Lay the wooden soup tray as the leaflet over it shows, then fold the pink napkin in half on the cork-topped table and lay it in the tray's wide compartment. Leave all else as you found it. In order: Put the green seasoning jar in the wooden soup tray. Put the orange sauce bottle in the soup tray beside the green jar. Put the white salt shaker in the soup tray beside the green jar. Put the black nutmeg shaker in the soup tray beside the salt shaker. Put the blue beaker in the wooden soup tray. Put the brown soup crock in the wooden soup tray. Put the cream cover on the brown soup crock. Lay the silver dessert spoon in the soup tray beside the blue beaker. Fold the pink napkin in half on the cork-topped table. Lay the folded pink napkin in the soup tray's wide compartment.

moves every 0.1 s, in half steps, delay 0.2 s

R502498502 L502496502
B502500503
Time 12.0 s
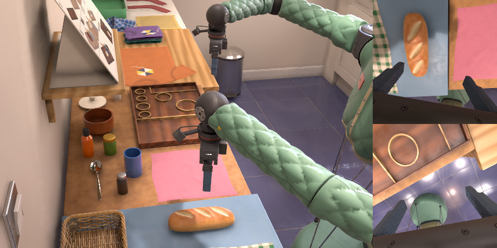C533 R533688645500600500509500600110e610648744 L520691477500600500509500600110e610652390

B508500511
B516500521
B523500530
B527500536
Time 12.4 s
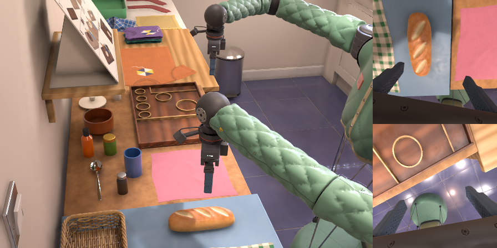C533 R527688640500600500506500600110e600648741 L520690472500600500506500600110e612652387

B530501540
B530501542
B528501539
B525501533
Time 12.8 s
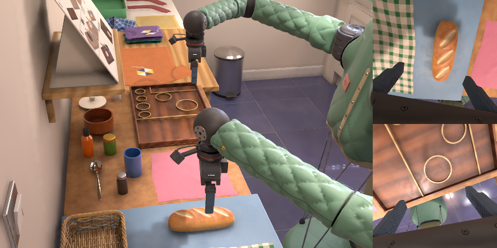C533 R504689617500600500492500600110e568648729 L519691449501600500492500600110e621652379

B519500526
B512500517
hold
hold
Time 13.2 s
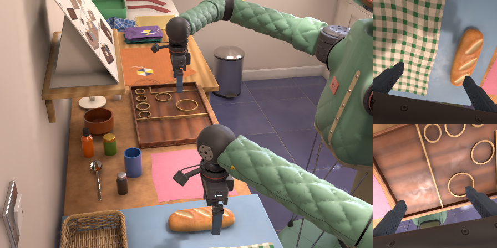C533 R494689605500600500486500599110e547648719 L521691438500600500486500599110e629651374

hold
hold
hold
hold
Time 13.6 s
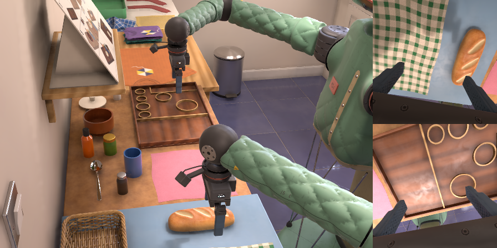C533 R495688605500600500486500599110e547648719 L521690438500600500486500599110e629651374

hold
hold
R490502488500500502500
R475508471499500506500
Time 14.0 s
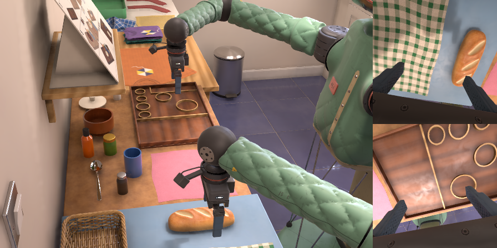C533 R494688605500600500486500599110e547648719 L521691438500600500486500599110e629652374

R457516452498500510500
R443520440498498512500
R437522430497498516500
R435522428498498520494e450508433
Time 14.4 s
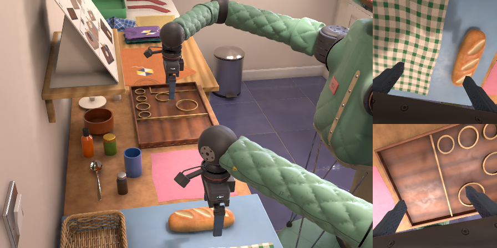C533 R485692595494600499485500599110e539650710 L521691438500600500486500599110e629652374

R433524427498498522500e452510433
R433522429495498524483e456516436
R429526427494498527500e460520435 Le487504502
R429526427494498527486e462522433
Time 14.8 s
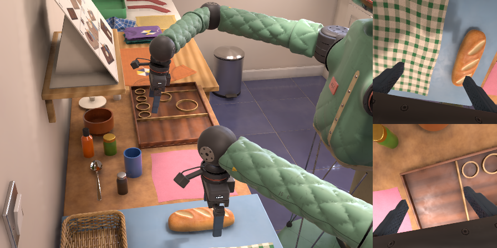C533 R470698578479598497484500599093e530652697 L521691438500600500486500599110e629652374

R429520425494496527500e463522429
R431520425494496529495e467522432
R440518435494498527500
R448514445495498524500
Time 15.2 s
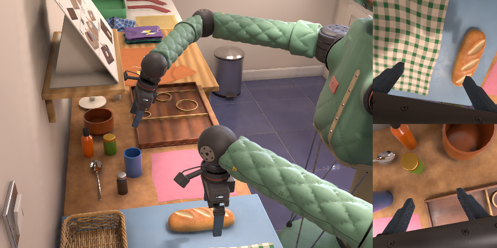C533 R454704561460592493482500598074e522655683 L521691438500600500486500599110e629651374

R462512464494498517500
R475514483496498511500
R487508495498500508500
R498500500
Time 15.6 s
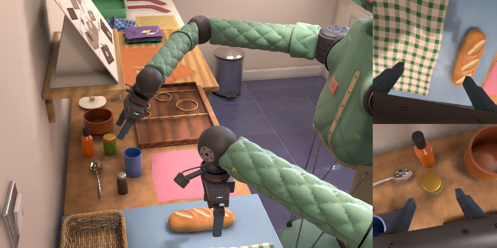C533 R445708552449585490481500598074e519659676 L521691438500600500486500599110e629652374

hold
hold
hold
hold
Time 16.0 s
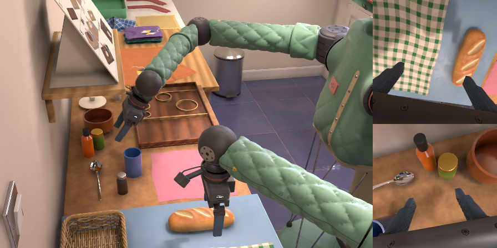C533 R444708552448585490481500598074e519660676 L521691438500600500486500599110e629652374

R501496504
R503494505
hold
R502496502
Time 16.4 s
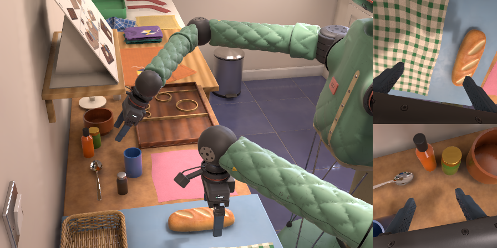C533 R444708552448585490481500598074e519660676 L521691438500600500486500599110e629652374

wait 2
R493494507499486504500
R485492513497470505500e508502520
R485490515496466507500
R485490513496466507500
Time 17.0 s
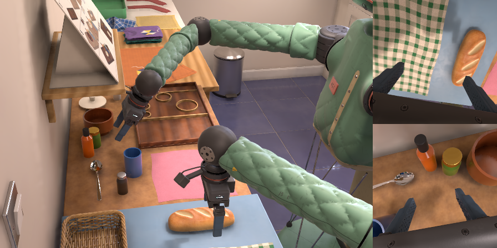C533 R443708553447584486474500596074e521659680 L521691438500600500486500599110e628652374

R488492510496466507500
R488492510496466507500
R488492508495466507500
R486492509495466507497
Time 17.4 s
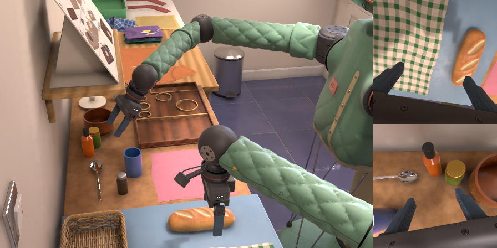C533 R439706555449580470449500586074e524661686 L521691438500600500486500599110e629652374

R485492511495466505500e507506514
R485492515493466505500
R479492522493466505500
R474492529493466505500 L502496502
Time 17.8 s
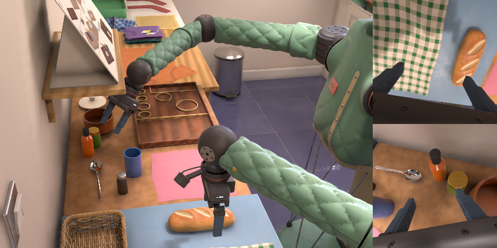C533 R436705557455577454429500570071e527662692 L521691438500600500486500599110e629652374

R471494535493466505500
R468494538493468505500
R468496536493470505500
R472500527493472505500e495532483
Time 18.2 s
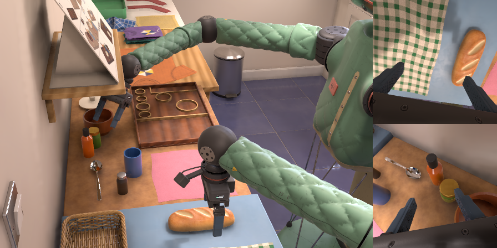C533 R430704563466573440413501550071e529666695 L521691438500600500486500599110e629652374

R480508508495480503500e489524473
R490516490498490502489
R491530474
R489536463500498500482
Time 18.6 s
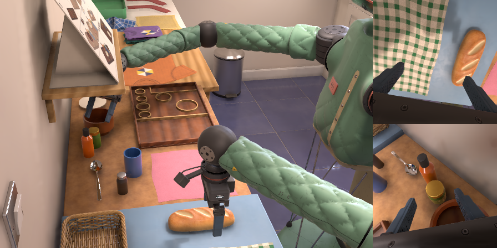C533 R424706567476569432406500533071e528671692 L521691438500600500486500599110e629652374

R490532469
R494522478
R498510491
hold
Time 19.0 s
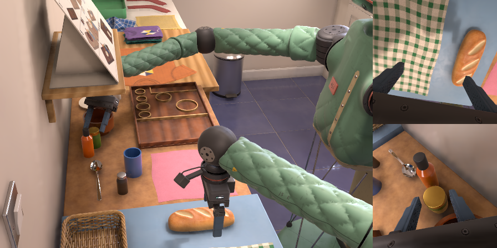C533 R421713560477569432405500532053e526675686 L521691438500600500486500599110e629652374

hold
R502496500500500500483
hold
hold
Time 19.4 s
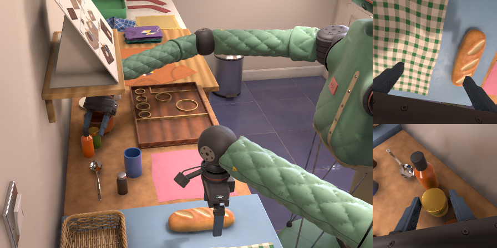C533 R421714559477569432405500532053e525675685 L521691439500600500486500599110e629652374

hold
hold
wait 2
R502496502500502500490
hold
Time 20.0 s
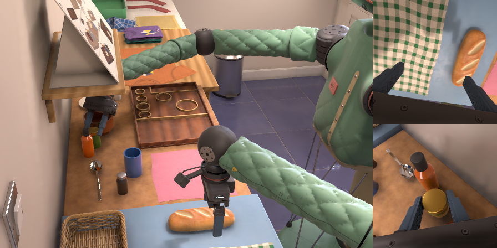C533 R421714559477569432405500532043e525675685 L521691438500600500486500599110e629652374

hold
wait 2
R506484501
R512472502
R532470502e502486509
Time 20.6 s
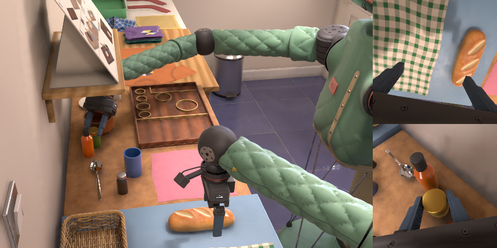C533 R421714559477570432406500533043e525675685 L521691438500600500486500599110e629652374

R554474507
R570474518
R575478533500498500500
R569480555
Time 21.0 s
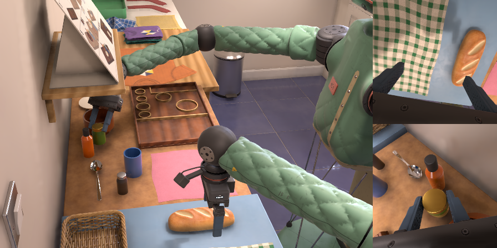C533 R430709560476570432406500533043e529671693 L521691438500600500486500599110e629652374

R563480574e544494566
R554478586e549490569
R546478595e554494568
R539482602e558498567
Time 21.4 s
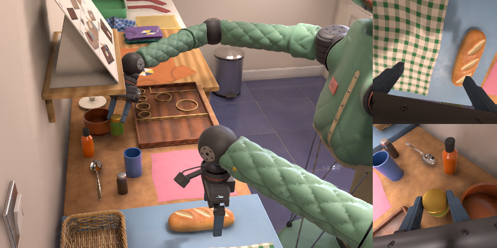C533 R445704575476570432405500533043e540668710 L521691439500600500486500599110e629652374

R534486603e559498563
R530492606e560500559
R526496605e557498552
R526502603
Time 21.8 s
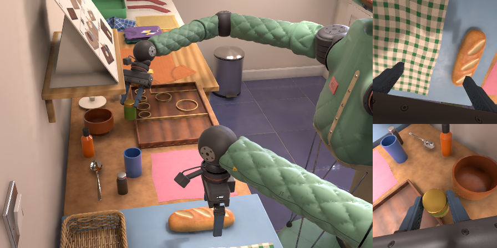C533 R452702594477570432405500532043e555667726 L521691438500600500486500599110e629652374

R525510597
R523514580
R516518560
R511522537
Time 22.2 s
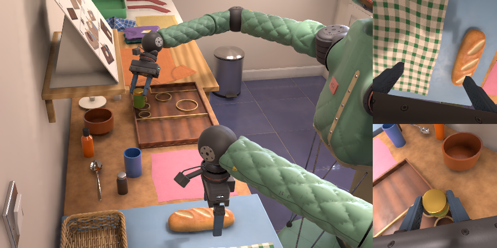C533 R458703616477570432405500532043e569666737 L521691439500600500486500599110e629652374

R507522518
R503512505
hold
hold
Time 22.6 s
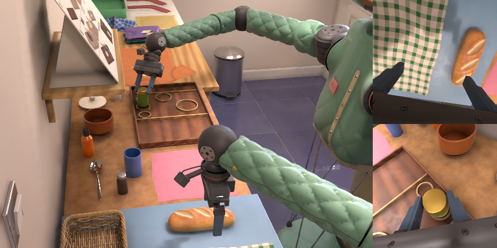C533 R460709623477570432405500532043e572667739 L521691439500600500486500599110e628652374

hold
hold
R502496498
R503496496
hold
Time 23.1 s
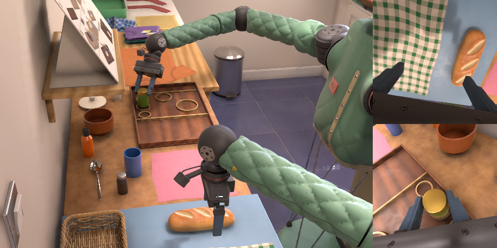C533 R460709623477570432405500532043e572667739 L521691439500600500486500599110e628652374

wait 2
R502498500
R500502500
R500506500
R502506500
